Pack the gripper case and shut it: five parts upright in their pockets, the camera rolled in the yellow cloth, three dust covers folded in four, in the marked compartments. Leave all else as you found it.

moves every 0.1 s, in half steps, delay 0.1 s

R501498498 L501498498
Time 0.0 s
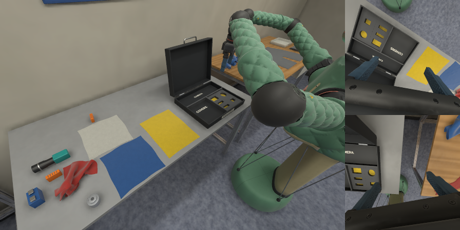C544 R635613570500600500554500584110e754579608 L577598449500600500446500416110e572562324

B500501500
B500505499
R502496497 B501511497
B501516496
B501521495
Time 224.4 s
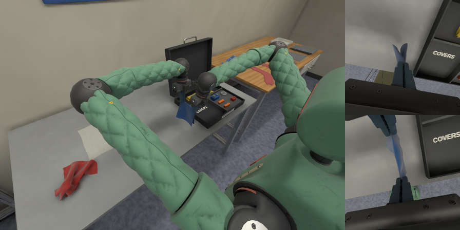C544 R541651418488598513577500564003e657583469 L524652439511599487577500564002e444576345

R554496542e582524491 L555496540
R555498540e581526489 L556498542
R555496540e579524485 L555496540
R556496542e581526481 L556496542
R555496540e575528480 L555496540
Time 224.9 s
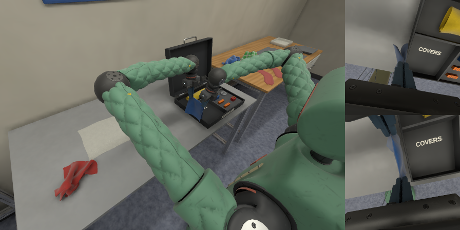C544 R556651430489598513577500564003e679588465 L538651450511599487577500564002e456576358

R552498541e574528479 L555498540
R554498542e576528475 L554498542
R554496542e572528473 L554498542
R555496540e573530471 L554496542
R555496540e567528470 L555496540
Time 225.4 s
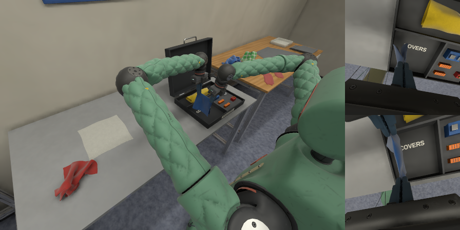C544 R568651440488598513577501564003e695593459 L551651461511598487577500564002e467578367

R555496540e564526468 L556496542
R555496540e562526467 L555496540
R554498542 L555498540
R554500542 L554500542
R551504538 L553506539
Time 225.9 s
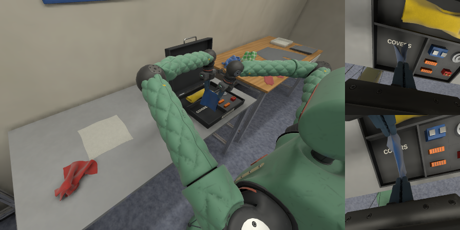C544 R585652453489598513577500564003e716602448 L567652474511599487577500564002e486581380

R541512532 L542512530
R531518522 L531516522
R519520515 L519520515
R515520510 L515522510
R513522509 L512524508
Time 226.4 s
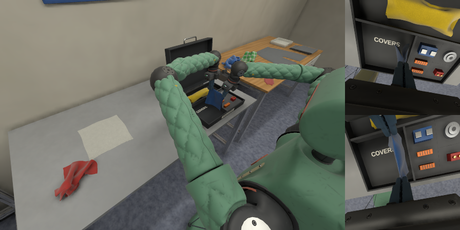C544 R593657460489598513577500564003e724606443 L576657480511599487577500564002e495586385

R510522507 L511522505
R508516503 L508516503
R504510501 L504510501
L501502498500500500500
R499498497
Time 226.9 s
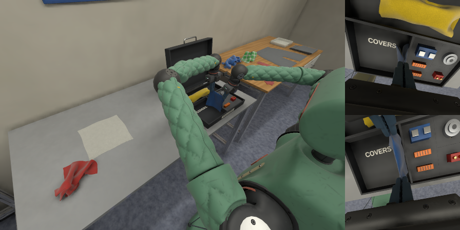C544 R594661461489598513577500564003e725608441 L578661482511599487577500564002e497588386

hold
L499496497
hold
hold
L499496494
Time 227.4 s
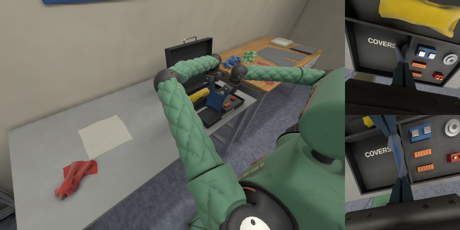C544 R594661461489598513577500564003e725608441 L577661482511599487577500564002e498588386

R499496494
hold
R498496496 L498496496
hold
hold
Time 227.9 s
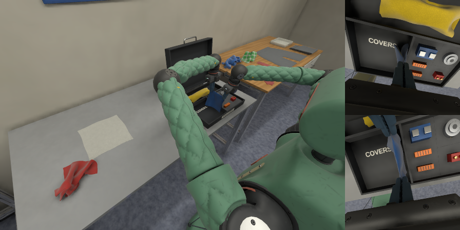C544 R594661461489598513577500564003e725608441 L577661482511599487577500564002e497588386

hold
R495500492 L495500492501500498500
R489504488502500497500 L490504489502500497500
R482510484504500493500 L482510484503500495500
R477514480506500494500 L478514479506500494500
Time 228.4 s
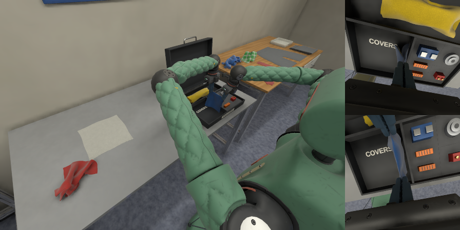C544 R592663460491599515577497564003e722607444 L575663480513598488577498564002e493589385

R476516478506500494500e465484525 L476518478507500493500
R478516476506498494500e459486526 L479518477505500492500
R476516478507500493500 L478518479505500492500
R478520479508500491500 L478518479508500491500
R480520480509500489500 L480518480509500489500
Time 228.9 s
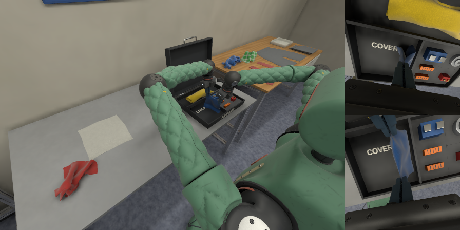C544 R586668455497598521577489563003e712604451 L569668475520598494577489563002e481592379

R480518480508500488500 L477518480509500489500
R478518479507500490500 L480518480508500488500
R478520479508500491500 L480520480508500488500e464526482
R480520480509500489500 L480520480508500491500e469528485
R481518481509500489500 L480518480508500491500e468534484
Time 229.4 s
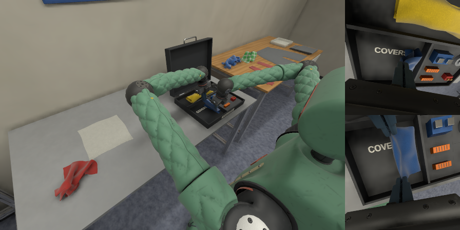C544 R581674450505596527575478562003e701602457 L564674471528596501575477562002e471596374

R480518480509500489500 L478518479509500489500
R477518480508500491500 L479516481509500489500
R478518479509500489500 L480518480509500489500
R480516480509500489500 L480518480509500489500
R480516480509498489500 L478518479509500489500
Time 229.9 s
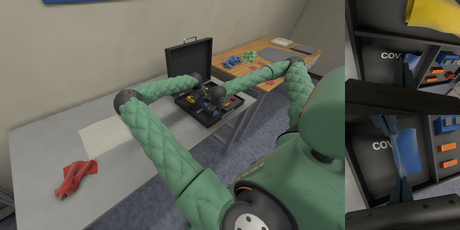C544 R575680445515592535572465559003e682601466 L558680466538592509572465559002e458603365

R480518480509500489500 L478516479509500489500
R477518480509500489500 L478518479509500489500
R477516480508500488500e426498519 L479518481508500488500
R478518479508500488500 L479518481508500488500
R480518480509500489500 L480518480509500489500
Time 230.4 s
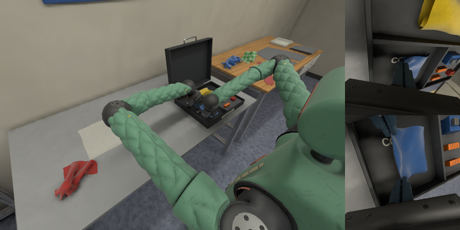C544 R569685441524587542568454557003e663600471 L552685461546587516568454557002e448612357

R485516483 L485516483507500493500
R492514487 L490514489
L499508494
R499500497
hold
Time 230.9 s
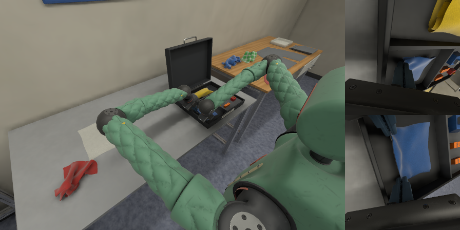C544 R567689439526586544567451555003e657602472 L550689459549585518567450555002e445616354

hold
R499498497501500498500
hold
R499496497500500500511 L499496497500500500512
R499496497
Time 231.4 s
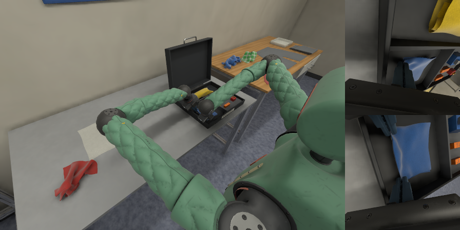C544 R567689439527586544567450555003e656602472 L550689459549585518567450555011e444616353

hold
hold
hold
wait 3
R498490496 L499490494
R494484494 L495482492
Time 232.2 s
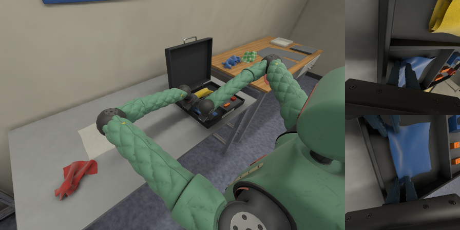C544 R567689439527586544567451555014e656602472 L550689459549585518567450555014e444616353

R489472488 L489472488
R485462483 L484464485
R480456482498500503500 L480456482498500503500
R480452482496500507500 L483452482495500508500
R487452484490500512500 L487450484489500514500
